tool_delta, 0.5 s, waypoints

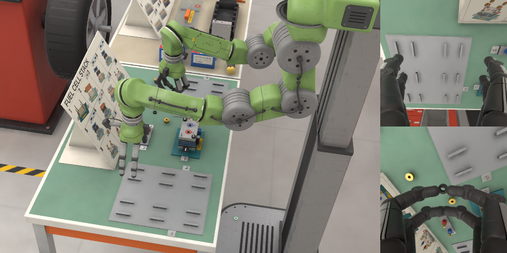R -10 1207 1503, -1 100 0, 85 1 -52, 9, tips 18 -13 130, 18 12 130, -18 6 130, -18 -6 130. L -118 1174 1143, 0 100 0, 15 0 99, 126, tips 18 74 147, 18 -74 147, -18 -74 147, -18 74 146. Base. Camera 1296, 3 67 74, 100 -5 0

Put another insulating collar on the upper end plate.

R433609483498501496491t500507496i500490494m500491495r500509495 L500500500500500500500t500499499i500500499m500501500r500499500 B500500500
